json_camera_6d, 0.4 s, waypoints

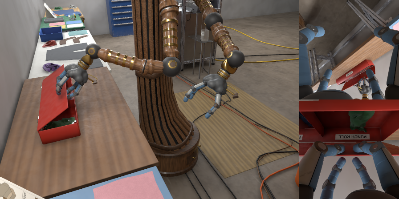R -471 -38 1205, -63 76 16, -25 0 -97, 34, tips 0 -28 179, 28 -1 179, 0 26 178, -26 0 179. L 253 30 1131, -54 79 29, 29 50 -82, 160, tips 0 89 179, 90 0 179, 0 -90 179, -90 0 179. Base. Camera 1599, -3 -86 -51
{"right": {"position": [-0.471, -0.038, 1.205], "rotation": [0.732, 0.655, -0.190, -0.251, 0.000, -0.968], "gripper": 0.034, "thumb": [0.000, -0.028, 0.179], "index": [0.028, -0.001, 0.179], "middle": [0.000, 0.026, 0.178], "ring": [-0.026, 0.000, 0.179]}, "left": {"position": [0.253, 0.030, 1.131], "rotation": [0.790, 0.360, 0.496, 0.285, 0.499, -0.818], "gripper": 0.160, "thumb": [0.000, 0.089, 0.179], "index": [0.090, 0.000, 0.179], "middle": [0.000, -0.090, 0.179], "ring": [-0.090, 0.000, 0.179]}, "base": [0.000, 0.000, 0.000]}

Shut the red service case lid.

{"right": {"position": [-0.462, -0.025, 1.217], "rotation": [0.708, 0.682, -0.183, -0.227, -0.026, -0.974], "gripper": 0.027, "thumb": [0.000, -0.023, 0.177], "index": [0.021, 0.000, 0.177], "middle": [0.000, 0.021, 0.176], "ring": [-0.021, 0.000, 0.177]}, "left": {"position": [0.252, 0.030, 1.131], "rotation": [0.790, 0.361, 0.495, 0.285, 0.498, -0.819], "gripper": 0.159, "thumb": [0.000, 0.090, 0.179], "index": [0.090, 0.000, 0.178], "middle": [0.000, -0.089, 0.178], "ring": [-0.090, 0.000, 0.178]}, "base": [0.000, 0.000, 0.000]}
